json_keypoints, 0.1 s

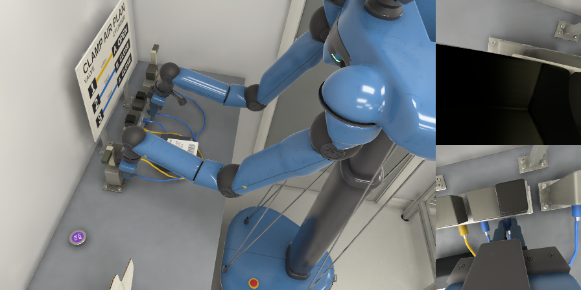R 630 -227 53, 33 -1 -94, 0 -100 1, 14. L 629 85 52, 20 -8 -98, 0 -100 8, 14. Base. Camera 295 773 1109, 4 -64 -77, -98 -16 8
{"right": {"points": [589.9, -225.9, 166.1, 629.5, -209.4, 52.7, 629.6, -243.8, 53.0]}, "left": {"points": [605.3, 93.7, 168.8, 629.5, 67.5, 52.9, 629.3, 101.8, 50.2]}, "base": [0.0, 0.0, 0.000]}

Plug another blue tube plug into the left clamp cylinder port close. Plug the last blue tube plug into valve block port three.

{"right": {"points": [597.0, -225.9, 166.1, 638.3, -216.0, 53.4, 638.4, -236.4, 53.5]}, "left": {"points": [611.4, 94.1, 167.9, 638.2, 74.9, 52.0, 638.1, 95.3, 50.5]}, "base": [-0.2, 0.0, 0.000]}
